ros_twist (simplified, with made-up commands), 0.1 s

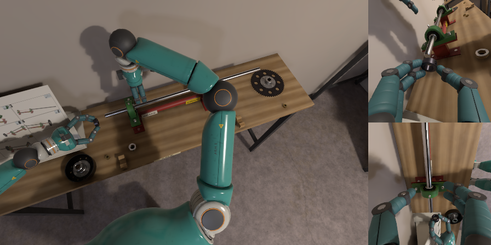R 556 -145 203, 0 2 -100, -100 1 0, 56, tips 0 -37 145, 12 36 147, -12 36 146. L 539 61 109, 40 -86 -32, -82 -17 -55, 23, tips 0 21 145, 12 -22 147, -12 -15 145. Base. Camera 108 -150 841, 39 -16 -91, -35 -94 1

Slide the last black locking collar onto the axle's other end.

right_twist: {linear: {x: 0.000, y: 0.000, z: 0.000}, angular: {x: 0.00, y: 0.00, z: 0.00}}
right_gripper: {position: 0.056}
right_thumb: {thumb_x: 0.000, thumb_y: 0.000, thumb_z: 0.000}
right_index: {index_x: 0.000, index_y: 0.000, index_z: 0.000}
right_middle: {middle_x: 0.000, middle_y: 0.000, middle_z: 0.000}
left_twist: {linear: {x: 0.056, y: -0.016, z: -0.017}, angular: {x: 0.11, y: -0.66, z: -0.15}}
left_gripper: {position: 0.008}
left_thumb: {thumb_x: 0.000, thumb_y: 0.000, thumb_z: 0.000}
left_index: {index_x: 0.000, index_y: 0.000, index_z: 0.000}
left_middle: {middle_x: 0.000, middle_y: 0.000, middle_z: 0.000}
cmd_vel: {linear: {x: 0.000, y: 0.000}, angular: {z: 0.00}}
